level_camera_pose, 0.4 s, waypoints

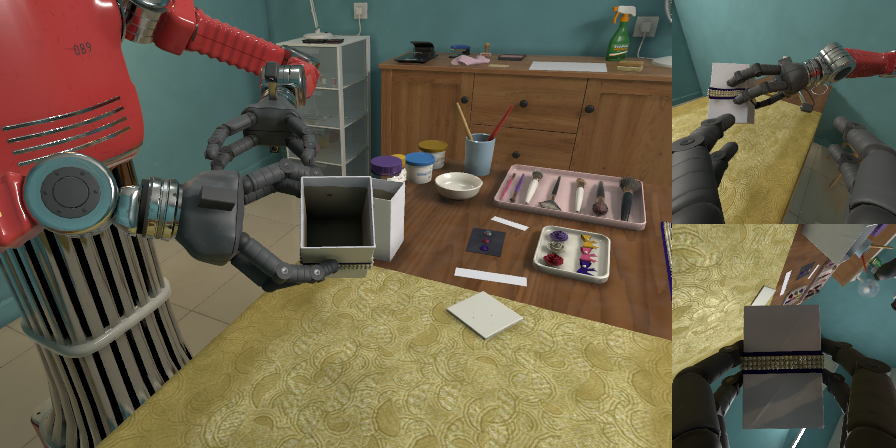R -30 244 443, 90 34 28, 0 -65 76, 74, tips 19 -46 146, 18 44 147, -18 42 146, -18 -46 147. L -112 221 588, -6 24 -97, -100 -8 4, 111, tips 18 64 147, 18 -63 147, -18 -63 147, -18 63 147. Camera 437, -2 47 88, 100 4 0
R493561361590534528500435576074t500500500i500500500m500500500r500500500 L472555397494524403400492504111t500500500i500500500m500500500r500500500

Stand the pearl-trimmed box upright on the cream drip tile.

R512565367588536531487457589059t500511500i500484499m500484498r500516499 L471555397494524403400492504111
